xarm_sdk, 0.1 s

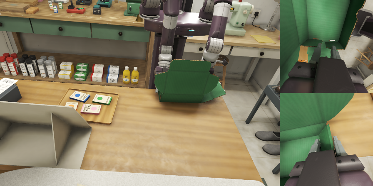R 538 -103 856, 71 -3 -71, 1 -100 5, 47. L 499 94 893, -7 -1 -100, -100 -1 7, 34. Base. Camera 1343 -243 1473, -78 2 -62, -3 100 7
right.set_servo_cartesian([537.5, -103.4, 856.2, 175.7, -44.8, 3.8])
right.set_gripper_position(427)
left.set_servo_cartesian([499.3, 94.5, 892.8, 176.2, -0.3, -89.6])
left.set_gripper_position(311)
base.move(0.0, 0.0, 0.0)

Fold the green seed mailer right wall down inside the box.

right.set_servo_cartesian([538.5, -110.3, 853.6, 174.1, -45.5, 4.7])
right.set_gripper_position(300)
left.set_servo_cartesian([497.8, 94.7, 888.6, 176.0, -0.2, -89.6])
left.set_gripper_position(313)
base.move(-0.1, 0.0, 0.0)
